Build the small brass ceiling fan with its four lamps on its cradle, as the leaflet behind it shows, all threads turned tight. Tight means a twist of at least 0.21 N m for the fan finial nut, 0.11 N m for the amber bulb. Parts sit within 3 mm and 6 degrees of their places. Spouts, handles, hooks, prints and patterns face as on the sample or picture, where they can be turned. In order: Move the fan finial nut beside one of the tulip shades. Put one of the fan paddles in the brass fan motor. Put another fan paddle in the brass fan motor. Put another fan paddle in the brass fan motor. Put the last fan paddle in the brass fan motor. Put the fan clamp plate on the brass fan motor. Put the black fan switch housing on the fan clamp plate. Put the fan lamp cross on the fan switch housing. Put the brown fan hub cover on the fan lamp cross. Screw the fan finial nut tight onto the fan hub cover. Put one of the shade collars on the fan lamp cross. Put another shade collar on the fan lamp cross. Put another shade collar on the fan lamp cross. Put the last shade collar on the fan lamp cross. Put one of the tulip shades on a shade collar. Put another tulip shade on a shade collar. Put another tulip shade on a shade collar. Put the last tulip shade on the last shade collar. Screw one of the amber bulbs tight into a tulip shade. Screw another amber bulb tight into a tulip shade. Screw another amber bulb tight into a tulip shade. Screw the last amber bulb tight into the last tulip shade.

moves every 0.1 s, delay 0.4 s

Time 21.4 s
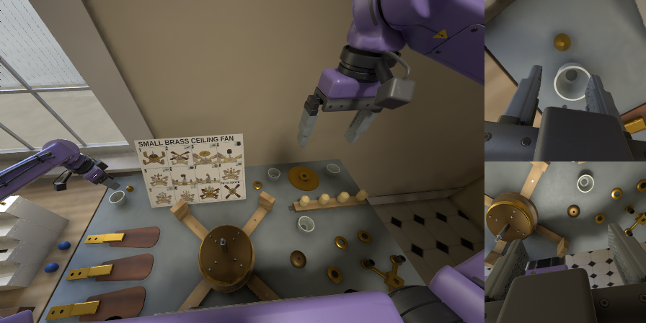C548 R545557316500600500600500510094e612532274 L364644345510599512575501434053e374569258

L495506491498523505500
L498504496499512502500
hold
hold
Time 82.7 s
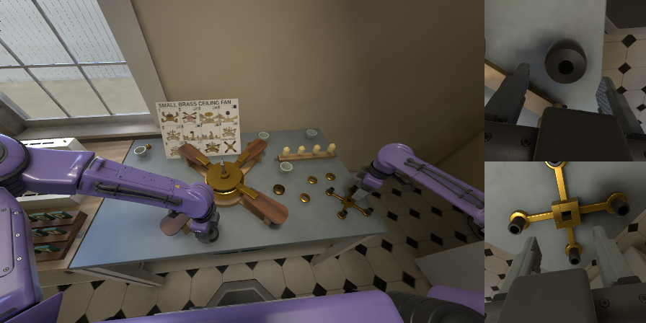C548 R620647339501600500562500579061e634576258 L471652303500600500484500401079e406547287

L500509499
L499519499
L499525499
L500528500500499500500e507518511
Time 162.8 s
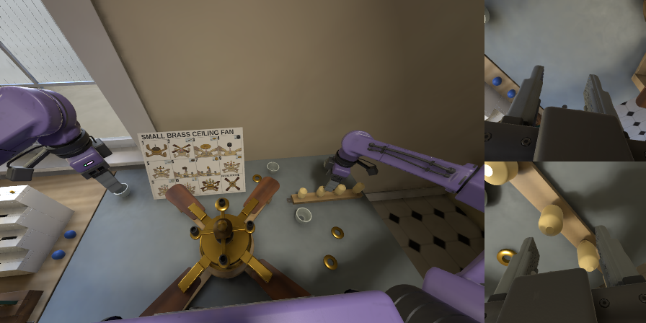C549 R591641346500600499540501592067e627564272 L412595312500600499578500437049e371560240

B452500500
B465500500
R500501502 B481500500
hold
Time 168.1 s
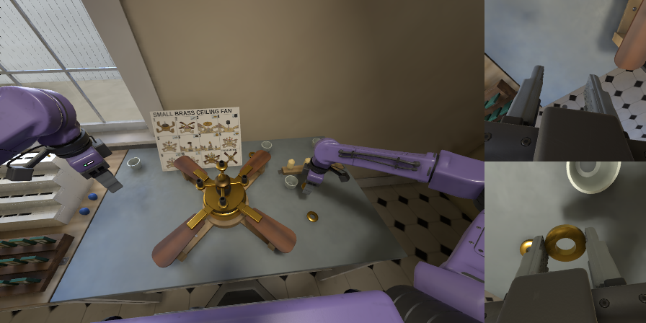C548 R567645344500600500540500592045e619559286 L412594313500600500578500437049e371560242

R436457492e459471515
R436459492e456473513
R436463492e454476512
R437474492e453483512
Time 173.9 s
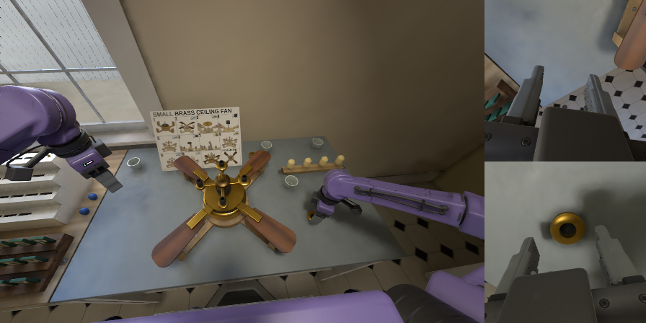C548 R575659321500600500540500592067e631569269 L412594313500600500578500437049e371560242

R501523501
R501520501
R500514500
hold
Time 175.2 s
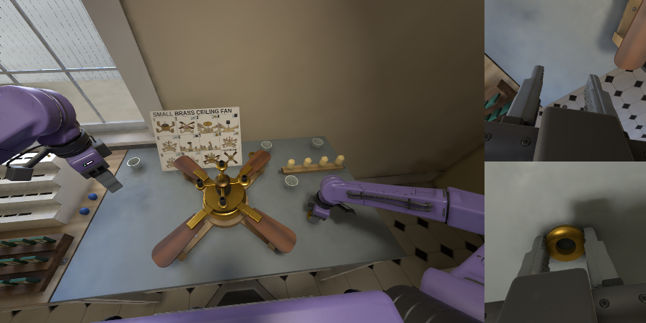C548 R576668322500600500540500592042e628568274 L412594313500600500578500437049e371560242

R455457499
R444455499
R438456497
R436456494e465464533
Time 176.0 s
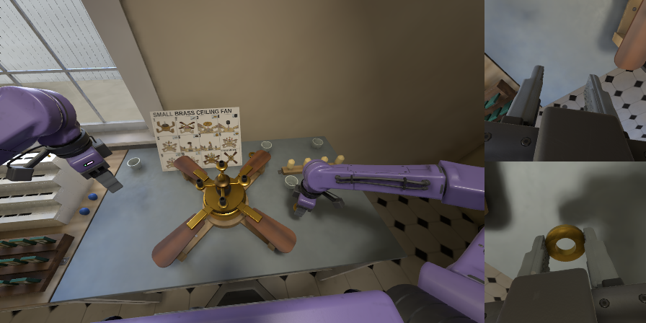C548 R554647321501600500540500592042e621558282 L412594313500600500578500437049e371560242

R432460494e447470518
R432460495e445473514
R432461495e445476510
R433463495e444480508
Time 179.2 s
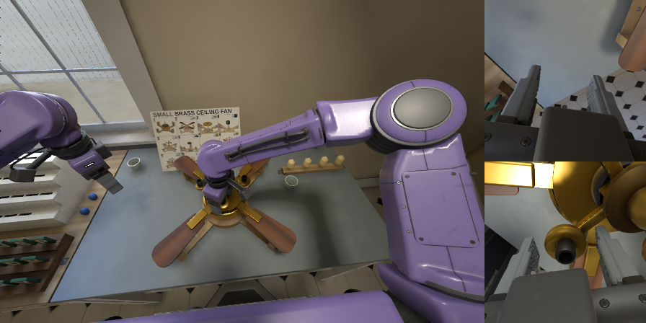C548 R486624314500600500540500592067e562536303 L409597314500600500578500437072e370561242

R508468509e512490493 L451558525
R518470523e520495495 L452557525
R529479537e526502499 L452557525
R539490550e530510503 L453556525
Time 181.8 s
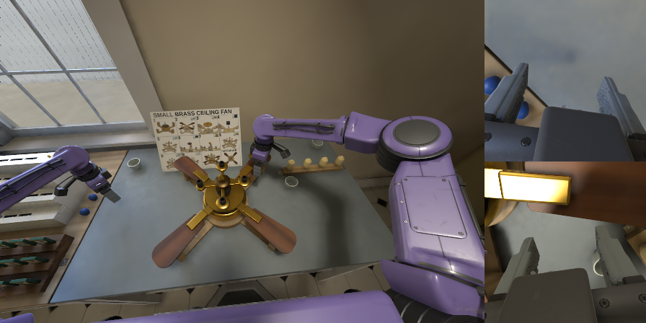C548 R520634360500600500540500592067e581554310 L364650337500600500578501437082e373572258

L501499499 B564500500
B559500500
B552500500
B540500500
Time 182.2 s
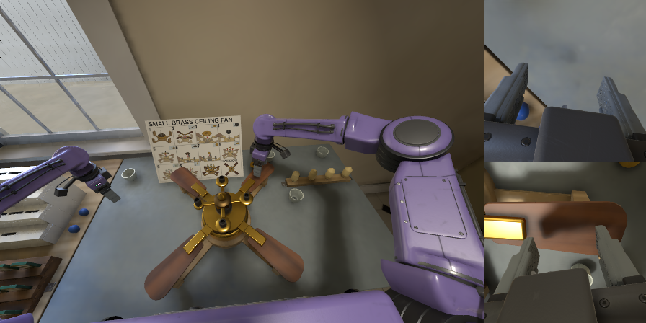C548 R520635360500600500540500592067e582554309 L364651337500600500579501438082e373572256

B526500500
hold
hold
R501497496
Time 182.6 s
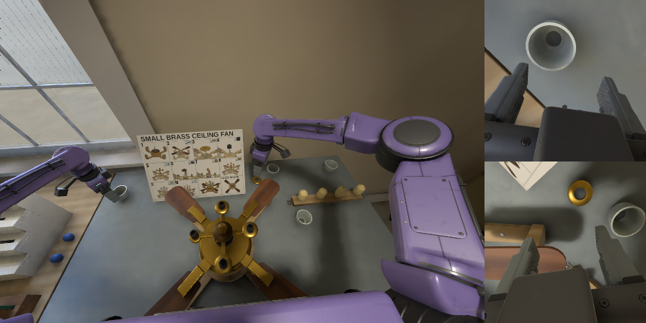C548 R520635359500600500540500592067e582554308 L364651336500600500579500438082e373572256

hold
hold
R500503502
R500507501
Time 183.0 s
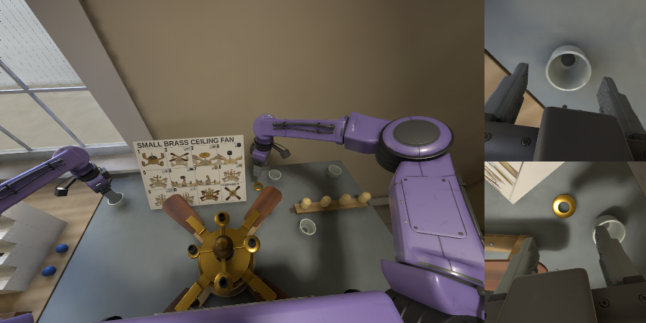C548 R520635359500600500540500592067e582554308 L364651337500600500579500438082e373572256

R500515499
R500531501
R500544503
R500552503e493527508
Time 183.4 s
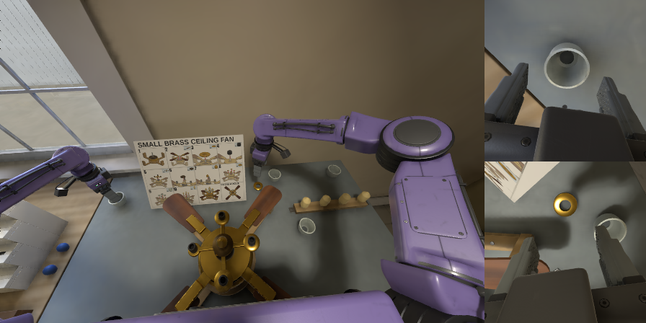C548 R520635359500600500540500592067e582554308 L364651337500600500579501438082e373572256

R500549502e494528507
R500537500
R501524500
R501512500
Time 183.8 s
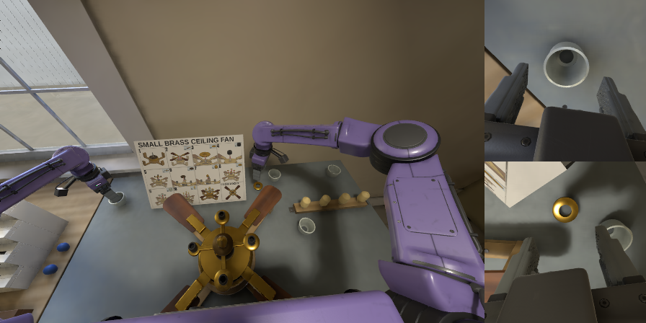C548 R520644360500600500540500592067e580558311 L364651337500600501579501438082e373572257

R500505500
hold
hold
hold
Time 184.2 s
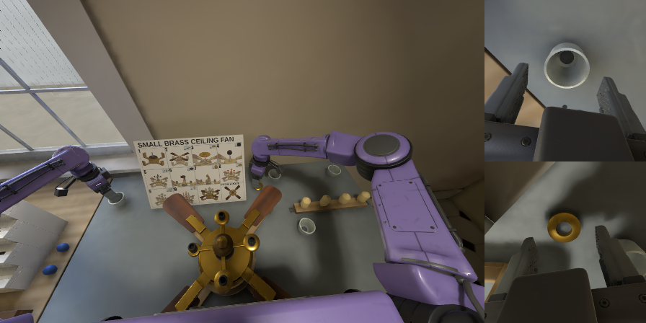C548 R520658360500600500540500592067e578566312 L364651337500600500579501438082e373572256

R500505499
R501511498
R501519498
R501522498
R501520499
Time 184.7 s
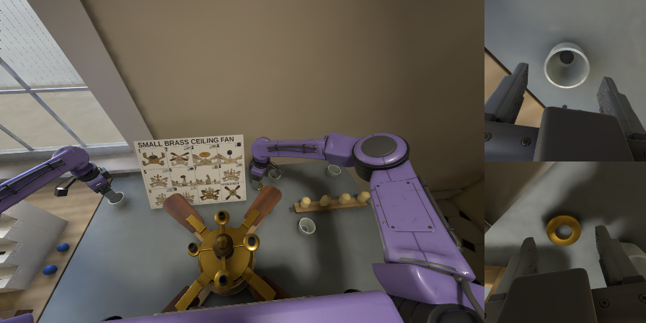C548 R520660361500600500540500592067e578567313 L364651337500600500579501438082e373572257

R500514499
R500506500
R500502500500500500460
R500500500500500500460
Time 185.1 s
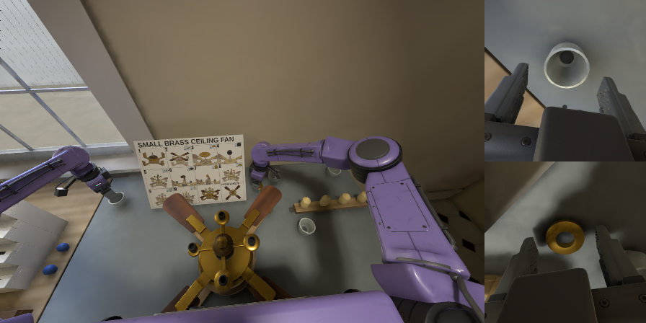C548 R520666360500600500540500592067e577569313 L364651337500600500579501438082e373572256

R500500500500500500460
R500500500500500500490
R500499500500500500490
R500493500500500500490
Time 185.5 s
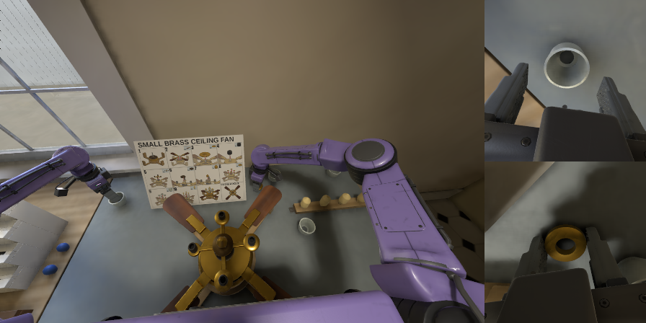C548 R520669360500600500540500592042e576571313 L364651337500600500579501438082e373572257

R500484499e506492498
R498468496e508483497
R495455491e510475495
R488445481e508466493
R481444469e506462491
R473445458e501459489
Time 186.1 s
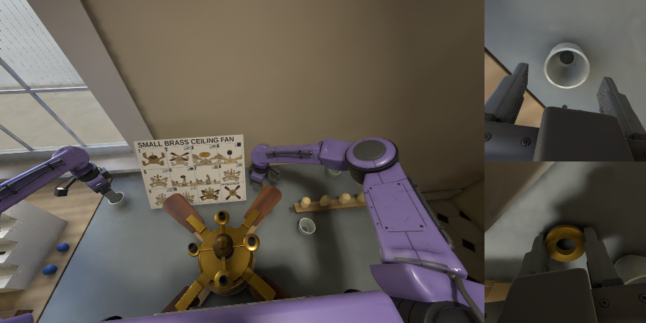C548 R520667360500600500540500592042e576570313 L364651337500600500579501438082e373572256

R469448452e497462489
R467450449
R467451448
R467451447
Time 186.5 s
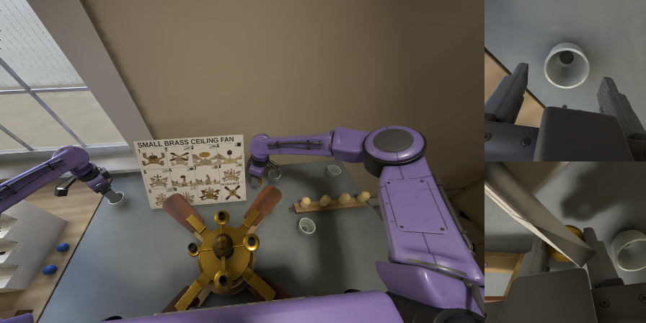C548 R517650354500600500540500592042e580559311 L364651337500600500579501438082e373572256

R467451447e485465484
R466454446e482468484
R464459444e479472485
R462471441e473475486
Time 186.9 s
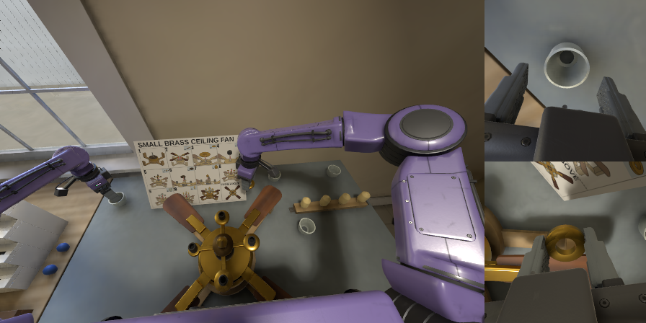C548 R507634339500600501540500592042e578546307 L364651337500600500579501438082e373572257

R460483437e467479487
R459493434e460482487
R458498434e457485486
R460502437e456489485
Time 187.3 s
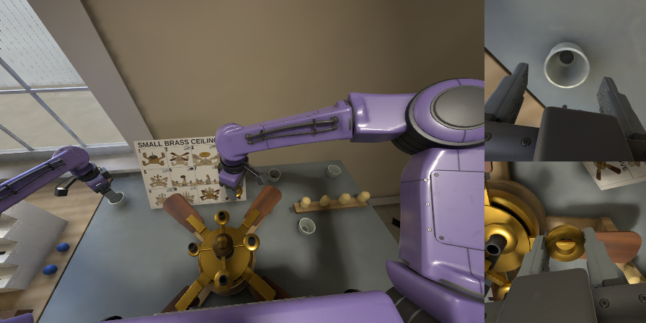C548 R494615319500600501540499592042e572534301 L364651337500600500579501438082e373572257

R464505443e458493485
R473507458e468497489
R483508474
R492507489
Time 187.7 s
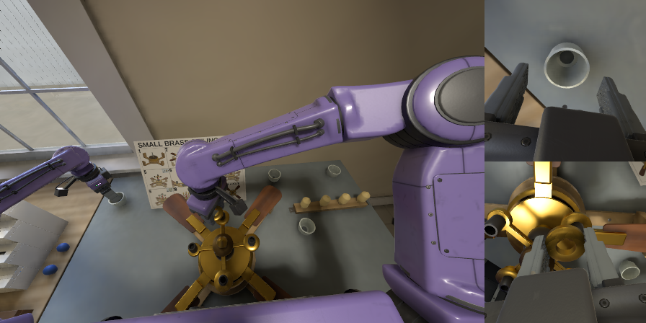C548 R481611296501600500540499592042e559527296 L364651337500600500579501438082e373572257

hold
hold
hold
hold
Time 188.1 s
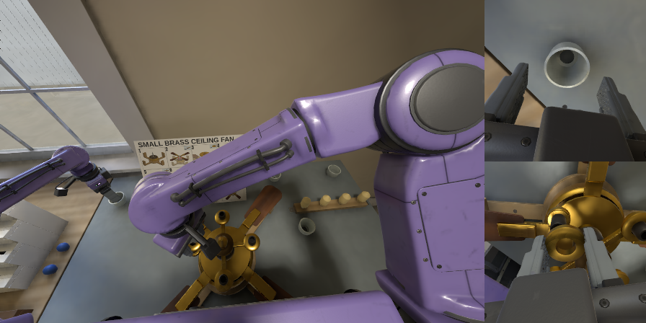C548 R471613280501600500540500592042e547525291 L364651337500600500579501438082e373572257

R499501500
R499504500
R498508501
R498511501
R498514501
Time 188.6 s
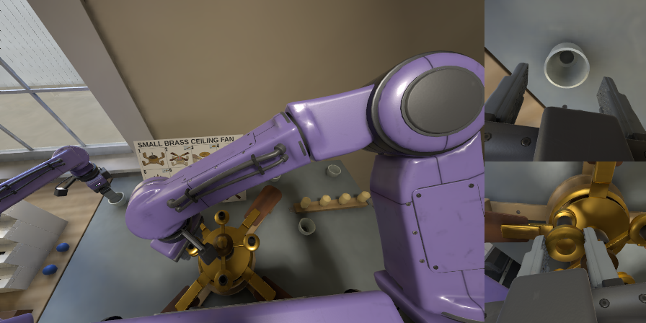C548 R470614279500600500540500592042e545525291 L364651337500600500579501438082e373572256

R499516500
R500518500
R501517500
R500513500
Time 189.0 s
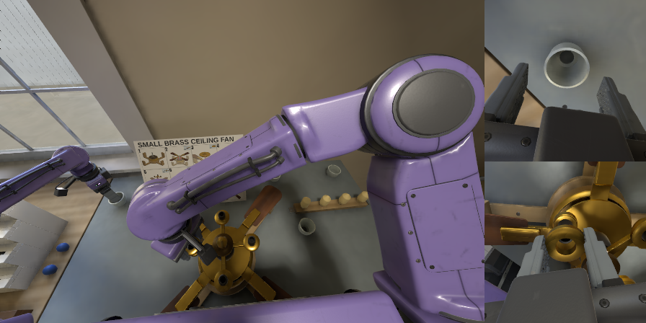C548 R469616279500600500540500592042e544526291 L364651337500600500579501438082e373572256

R500507500
R500503500
hold
hold
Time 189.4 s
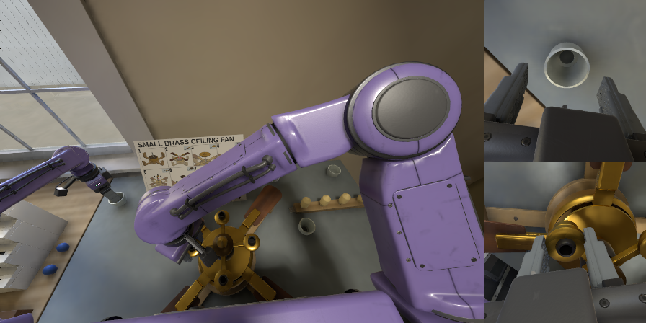C548 R469622279500600500540500592042e542528292 L364651337500600500579501438082e373572257

hold
R500500500500500500525 L500504500
L500509500
L500517500
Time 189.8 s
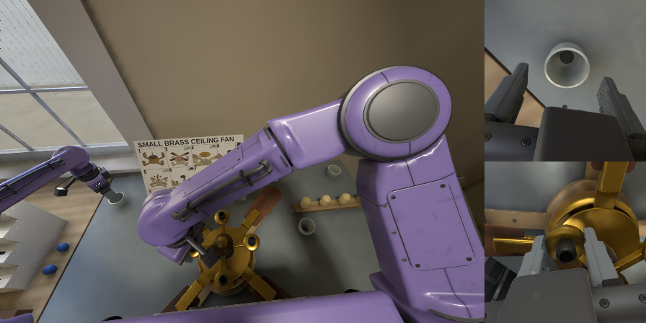C548 R469624279500600500540500592042e541528292 L364651337500600500579501438082e373572257

R501499500 L501523501
R501493500e504499502 L501526501
R503485502e510496501 L501524501
R511472507e522491500 L500517500
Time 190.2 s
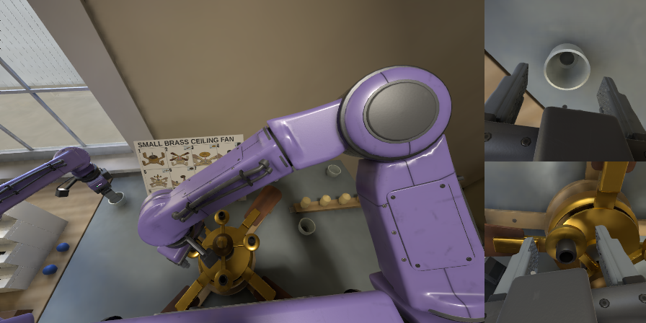C548 R469624279500600500540500592067e541528292 L364652337500600500579501438082e373572257

R521462513e535487499 L500511500
R535458522e550487499
R547462530e559491500 L501501500500500500460
R556473536e565498501 L501500500500500500460
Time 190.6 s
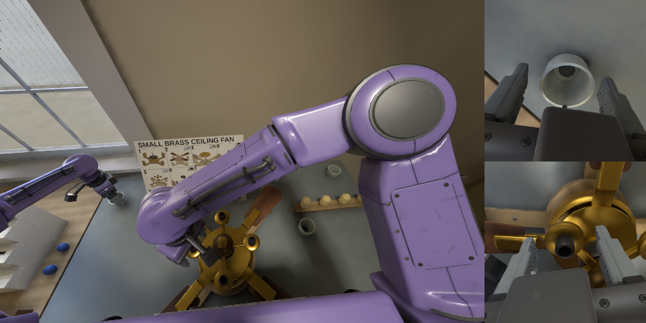C548 R469622279500600500540500592067e542528293 L364660337500600500579500438082e375575260

R560485539500500500514e565504501 L501499500500500500460
R562500541500500499500e563512501 L500500500500500500490
R562510541e560518501 L500500500500500500490
R563518541e557523500 L500500500500500500490
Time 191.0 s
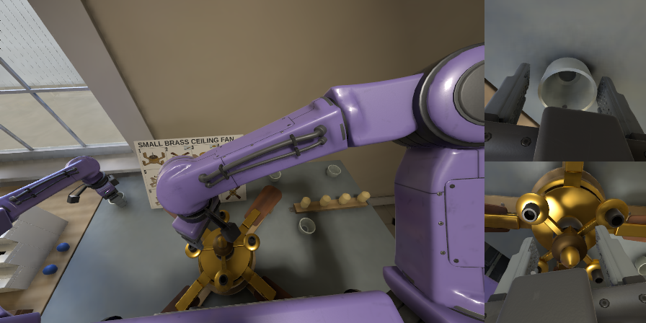C548 R481607288499600500540500592067e557524293 L364663337500600500579500438062e375576261

R563522540e554526497 L500499500
R562524540e552528494 L501493499
R562525540e548530492 L505486498
R562524540e545530489 L515475494
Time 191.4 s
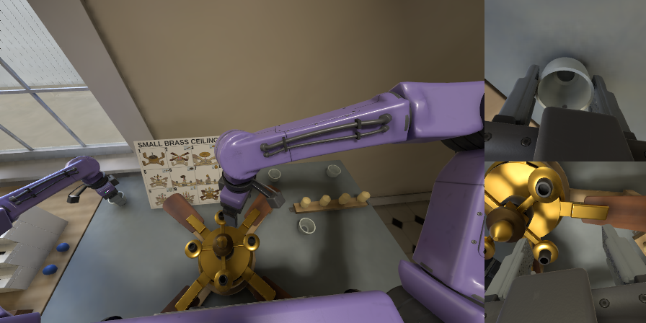C548 R502607302499600500540500592081e580527293 L364663337500600500579500438058e375576260

R562525540e542531487 L528466489
R563525540e536531486 L543462483
R563525540e532530486 L554462479
R563524540e527529487 L561464476
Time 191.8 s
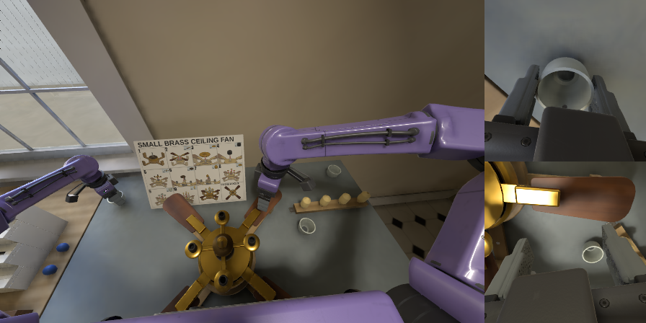C548 R524615317499600500540501592081e599537292 L365660337500600500579500438058e374575259

R562525541 L564464476
R562525541 L565466475
R562525541 L565467475
R563525540 L566468474
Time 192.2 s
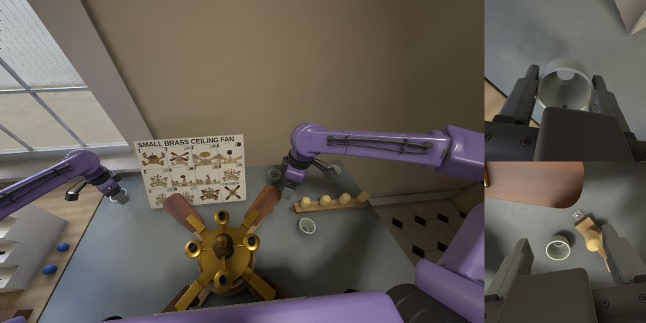C548 R545623331499600500540501592081e613548288 L380648331499600501579501438058e371571251

R563525540 L566468474e503490506
R563525541 L567469474e505488512
R562525541 L567470475
R562524541e493516514 L568470478
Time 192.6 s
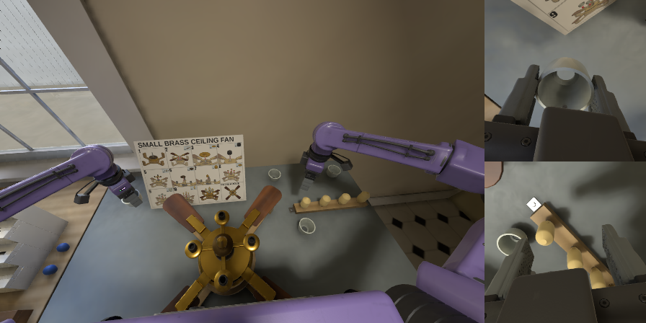C548 R566632345499600499540501592081e619556284 L402636323499600501579501438058e370569246

R562524541e489517518 L568470481
R561524540e485520522 L569470485
R557523537 L570470489
R545518530 L571471488
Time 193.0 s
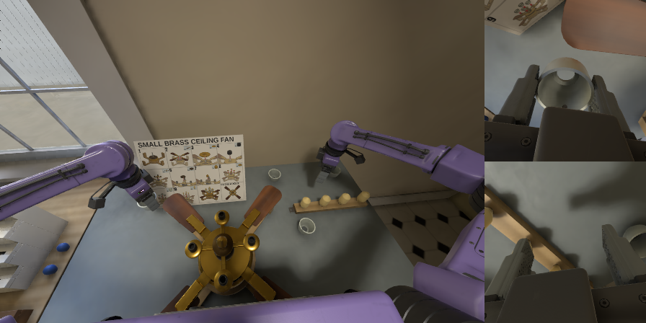C548 R587641360499600499540501592081e620561286 L426625315499600501579501438058e371564249

R532513521 L571472485e542463536
R517507512 L570472479e544466531
L568472474e546467525
L566474469e548467519
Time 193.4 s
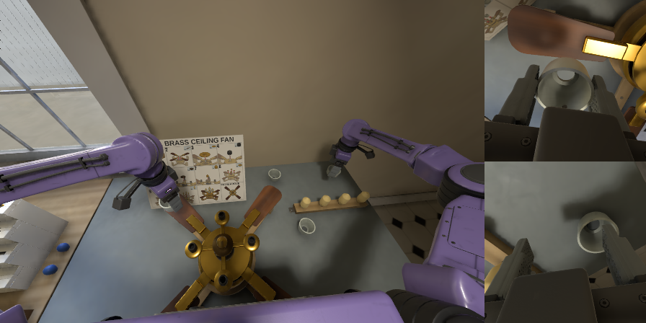C548 R608649373499600499540501592081e614568293 L450615310499600501579501438058e379553261

R500499500 L564477464e549468515
L564485461e551472513
L562494461e554476513
L557509466e554485515
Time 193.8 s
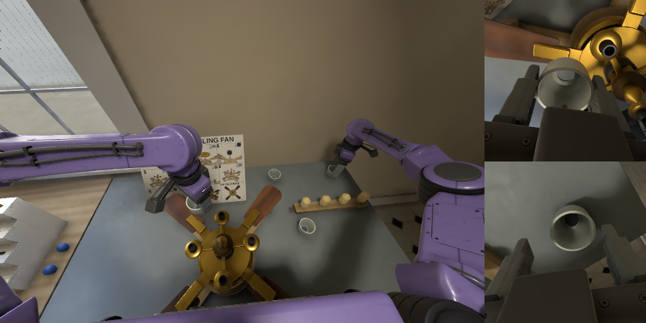C548 R614651377500600500540501592081e610572297 L471606304499600501579501438058e394540273

L549520473e550494516
L535526482
L521523490
L509514496
